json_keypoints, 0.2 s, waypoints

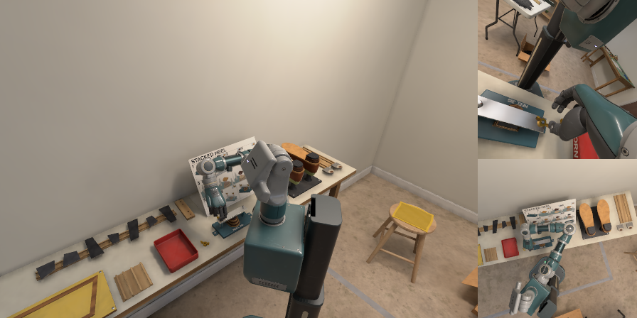R 295 -224 114, -2 0 -100, -65 76 1, 24, tips 14 28 124, 24 66 125, 6 67 125, -10 41 66, -22 39 60. Base. Camera 13 574 937, 20 -82 -53, -97 -25 1
{"arm": {"points": [296.8, -224.6, 234.0, 309.2, -241.0, 113.7, 280.8, -207.6, 114.2], "thumb": [14.5, 27.7, 124.0], "index": [23.8, 66.5, 125.3], "middle": [6.0, 66.6, 125.1], "ring": [-10.0, 40.5, 65.6], "little": [-21.7, 38.9, 59.6]}, "base": [0.0, 0.0, 0.000]}

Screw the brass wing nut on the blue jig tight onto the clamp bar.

{"arm": {"points": [296.2, -225.2, 234.7, 313.0, -246.1, 114.3, 276.2, -203.2, 115.0], "thumb": [65.9, 70.4, 101.0], "index": [26.6, 126.3, 111.6], "middle": [5.6, 120.4, 123.2], "ring": [-13.5, 67.3, 108.8], "little": [-25.6, 50.9, 88.2]}, "base": [0.3, 0.7, 0.000]}
